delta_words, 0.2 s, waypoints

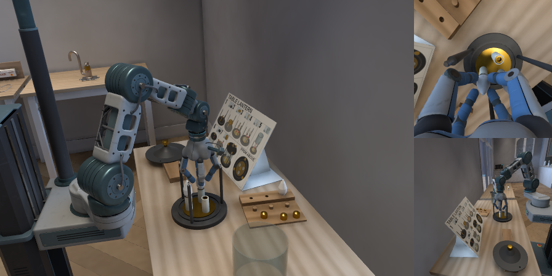R -58 664 1069, 0 100 0, -99 0 -14, 34, tips 0 -26 157, 26 0 157, 0 26 157, -27 0 158. Base. Camera 785, -2 43 90, 100 5 0

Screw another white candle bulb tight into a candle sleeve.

R right 0 tipaway 0 close 10t500505500i495500500m500495500r506500500 B500500500
